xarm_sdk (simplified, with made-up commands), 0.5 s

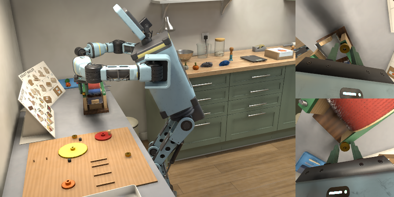R 610 -288 970, 0 -1 -100, 23 97 -1, 37. L 531 23 969, 0 0 -100, 91 -42 0, 37. Base. Camera 20 1848 1620, 4 -93 -36, -100 -3 -4
right.set_servo_cartesian([610.4, -287.6, 970.4, -179.7, 0.1, 167.0])
right.set_gripper_position(286)
left.set_servo_cartesian([530.7, 22.6, 969.4, -179.9, -0.1, 65.2])
left.set_gripper_position(286)
base.move(0.0, 0.0, 0.0)

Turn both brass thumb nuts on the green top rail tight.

right.set_servo_cartesian([610.3, -288.3, 970.2, -179.9, 0.3, 159.4])
right.set_gripper_position(139)
left.set_servo_cartesian([530.6, 22.8, 969.9, -180.3, -0.1, 57.5])
left.set_gripper_position(139)
